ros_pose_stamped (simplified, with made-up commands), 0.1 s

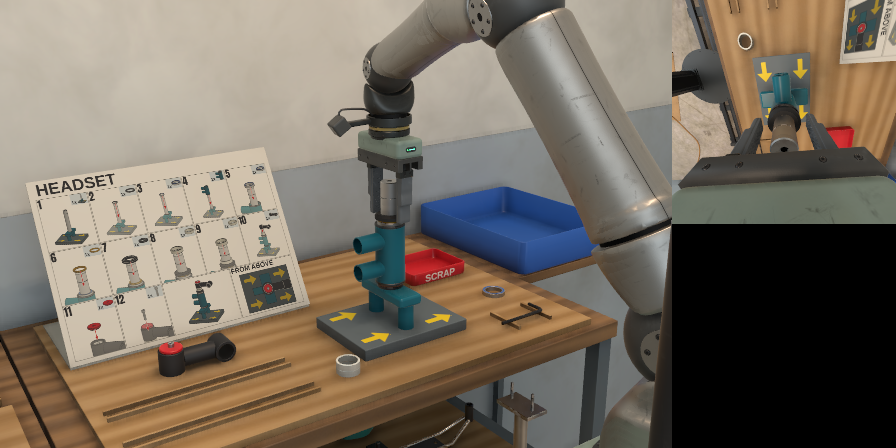R 589 -26 219, 0 0 -100, 100 0 0, 62. Camera -395 664 581, 82 -49 -30, -52 -85 -3
pose: {position: {x: 0.5886, y: -0.0261, z: 0.2190}, orientation: {x: -0.707, y: -0.707, z: -0.001, w: 0.002}}
gripper: {position: 0.0621}

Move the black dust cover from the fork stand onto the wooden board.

pose: {position: {x: 0.5880, y: -0.0259, z: 0.2192}, orientation: {x: -0.707, y: -0.707, z: -0.001, w: 0.002}}
gripper: {position: 0.0361}
